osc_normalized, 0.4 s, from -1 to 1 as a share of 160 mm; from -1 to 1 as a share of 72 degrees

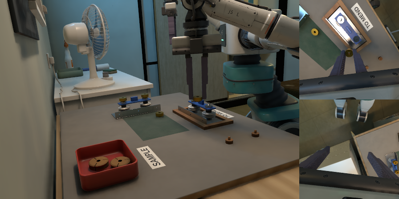R 372 8 253, 0 0 -100, 0 100 0, 128. L 279 499 107, 1 0 -100, -100 3 -1, 25. Base. Camera 295 1189 273, 17 -95 -24, -98 -16 -8

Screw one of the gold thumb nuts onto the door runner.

[0.000, 0.000, 0.000, 0.000, 0.000, 0.000, -1.00, -0.187, -0.105, -0.007, -0.002, -0.005, 0.457, 1.00, 0.000, 0.000, 0.000]
